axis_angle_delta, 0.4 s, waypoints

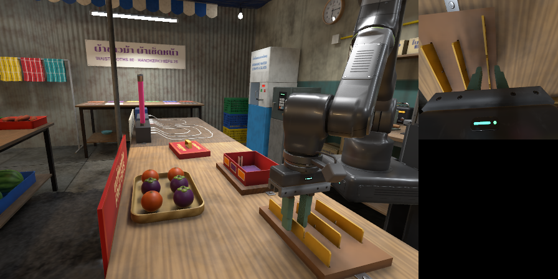R 417 386 43, 0 -1 -100, 94 34 0, 26. Base. Camera 569 815 316, 6 -97 -24, -100 -7 1

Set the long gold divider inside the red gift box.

position: 0.0 0.0 0.0; rotation: 0.93 0.37 0.00 0.5; gripper: 0.0
base: 0.0 0.0 0.0
